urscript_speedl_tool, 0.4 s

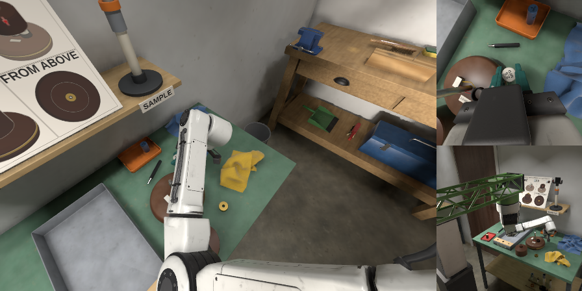R -151 532 335, -64 76 7, 9 -1 100, 26. Base. Head -40 53. Camera 631, 0 80 60, 100 0 0

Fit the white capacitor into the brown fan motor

speedl(in_tool([-0.006, -0.086, -0.074, 0.41, 0.00, -0.49]), a=5)
rq_move(216)
set_base([0.000, 0.000, 0.000])
set_head([0.00, 0.00])
